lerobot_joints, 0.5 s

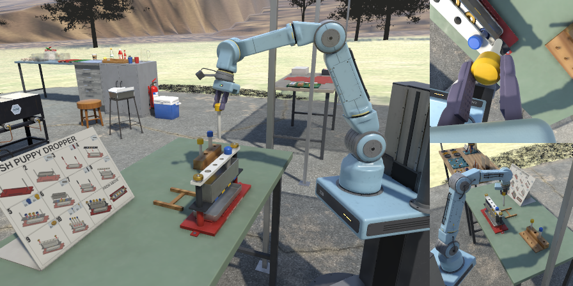R joints 10 19 -12 87 0 73 107, 581 -128 333, 31 14 -94, 42 -91 0, 27. Torso joints 515. Camera 799 1012 596, -17 -93 -33, -98 19 -2
{"j1.pos": 9.8, "j2.pos": 18.6, "j3.pos": -12.0, "j4.pos": 86.5, "j5.pos": -0.1, "j6.pos": 73.3, "j7.pos": 106.5, "grip.pos": 38, "t1.pos": 514.8}

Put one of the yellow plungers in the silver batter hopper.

{"j1.pos": 0.0, "j2.pos": 17.9, "j3.pos": -10.9, "j4.pos": 91.8, "j5.pos": 0.4, "j6.pos": 64.6, "j7.pos": 119.4, "grip.pos": 24, "t1.pos": 514.8}
